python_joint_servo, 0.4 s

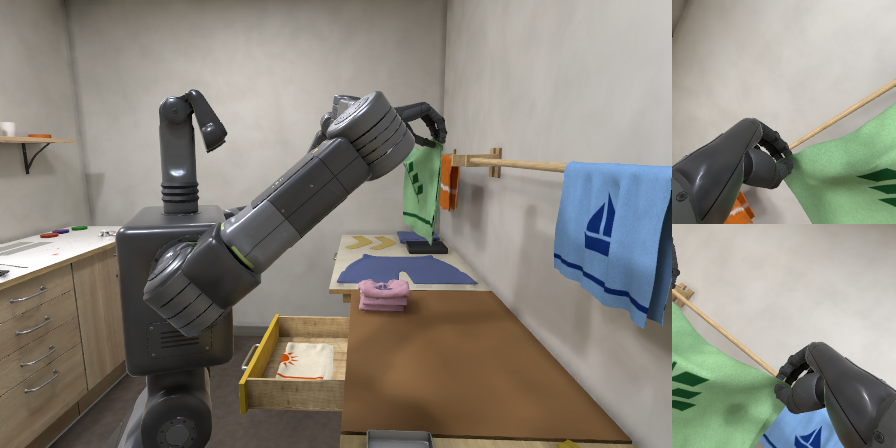R joints 131 11 -90 87 47 -81 80, 553 35 1411, 73 -1 -69, 69 -1 73, 0, tips 17 42 122, 22 57 125, 4 57 125, -12 53 122, -28 54 109. L joints 89 40 -28 86 51 -69 13, 615 292 1411, 71 -15 -69, -67 14 -73, 0, tips 16 -43 122, 21 -58 125, 4 -57 125, -13 -51 121, -27 -54 109. Torso joints 322. Base. Camera 43 -794 1390, 31 94 -18, 95 -31 -1
right.servo_j([2.286, 0.195, -1.570, 1.522, 0.816, -1.420, 1.398])
right.gripper.move(0.000)
right.move_thumb(0.017, 0.042, 0.122)
right.move_index(0.022, 0.057, 0.125)
right.move_middle(0.004, 0.057, 0.125)
right.move_ring(-0.012, 0.053, 0.122)
right.move_little(-0.028, 0.054, 0.109)
left.servo_j([1.550, 0.700, -0.482, 1.494, 0.890, -1.211, 0.230])
left.gripper.move(0.000)
left.move_thumb(0.016, -0.043, 0.122)
left.move_index(0.021, -0.058, 0.125)
left.move_middle(0.004, -0.057, 0.125)
left.move_ring(-0.013, -0.051, 0.121)
left.move_little(-0.027, -0.054, 0.109)
torso.move(0.322)
base.move(0.000, 0.000, 0.000)

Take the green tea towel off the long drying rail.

right.servo_j([2.169, 0.277, -1.630, 1.587, 0.789, -1.385, 1.434])
right.move_thumb(0.016, 0.051, 0.119)
right.move_index(0.021, 0.049, 0.122)
right.move_middle(0.004, 0.054, 0.123)
left.servo_j([1.455, 0.632, -0.546, 1.445, 0.840, -1.154, 0.243])
left.move_thumb(0.017, -0.053, 0.118)
left.move_index(0.020, -0.051, 0.123)
left.move_middle(0.004, -0.053, 0.123)
left.move_ring(-0.013, -0.052, 0.121)
left.move_little(-0.027, -0.055, 0.109)
